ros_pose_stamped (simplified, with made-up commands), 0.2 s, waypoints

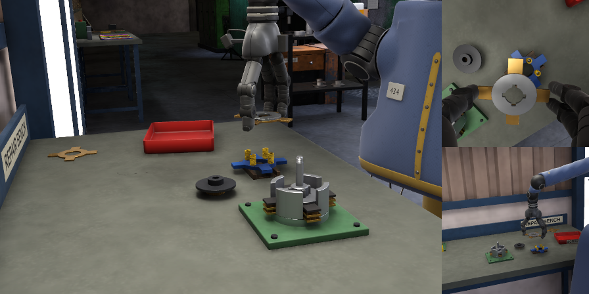R 622 46 131, 1 0 -100, -83 -56 -1, 110, tips 0 -70 177, 15 63 178, -15 63 179. Base. Camera 1172 902 347, -45 -85 -27, -88 48 -4
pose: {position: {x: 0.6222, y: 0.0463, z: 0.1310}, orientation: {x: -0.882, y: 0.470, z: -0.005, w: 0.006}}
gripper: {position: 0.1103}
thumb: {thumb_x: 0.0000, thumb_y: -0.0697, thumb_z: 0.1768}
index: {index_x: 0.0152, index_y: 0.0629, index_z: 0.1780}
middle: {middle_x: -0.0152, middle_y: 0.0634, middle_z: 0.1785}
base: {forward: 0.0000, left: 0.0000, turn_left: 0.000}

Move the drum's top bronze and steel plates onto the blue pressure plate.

pose: {position: {x: 0.6121, y: 0.0175, z: 0.0991}, orientation: {x: -0.860, y: 0.510, z: -0.004, w: 0.001}}
gripper: {position: 0.0952}
thumb: {thumb_x: 0.0000, thumb_y: -0.0599, thumb_z: 0.1776}
index: {index_x: 0.0152, index_y: 0.0541, index_z: 0.1784}
middle: {middle_x: -0.0152, middle_y: 0.0542, middle_z: 0.1782}
base: {forward: -0.0001, left: -0.0002, turn_left: 0.000}
